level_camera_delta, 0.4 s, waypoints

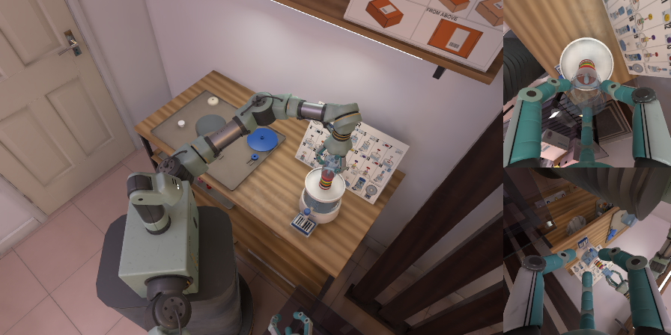R 85 969 179, -8 64 76, -6 -77 64, 40, tips 0 -28 147, 24 14 147, -24 14 147. L 279 952 710, 0 100 0, 64 0 77, 53, tips 0 33 147, 31 -19 146, -30 -18 146. Base. Camera 1268, -1 81 59, 100 2 0

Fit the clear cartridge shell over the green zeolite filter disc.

R500500500500500500501t500499501i500500500m499500500 L501532501500500500485t500488496i486509495m513508495 B500500500
